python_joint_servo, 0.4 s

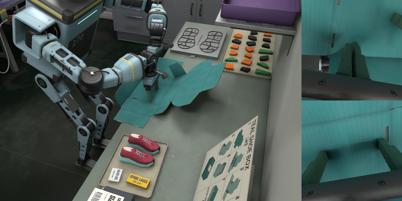R joints 92 17 -82 85 63 -86 64, 524 -44 816, 10 1 -100, 7 -100 0, 91. L joints 95 39 -82 109 79 -77 69, 460 110 868, 1 -26 -97, 1 -97 26, 4. Torso joints 427. Base. Camera 999 -1089 1751, -32 69 -65, 91 40 -3
right.servo_j([1.603, 0.291, -1.439, 1.490, 1.107, -1.510, 1.116])
right.gripper.move(0.091)
left.servo_j([1.654, 0.685, -1.425, 1.903, 1.386, -1.338, 1.199])
left.gripper.move(0.004)
torso.move(0.427)
base.move(0.000, 0.000, 0.000)

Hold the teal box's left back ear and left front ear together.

right.servo_j([1.590, 0.289, -1.446, 1.482, 1.107, -1.499, 1.112])
left.servo_j([1.819, 0.525, -1.389, 1.556, 1.602, -1.633, 1.032])
left.gripper.move(0.028)
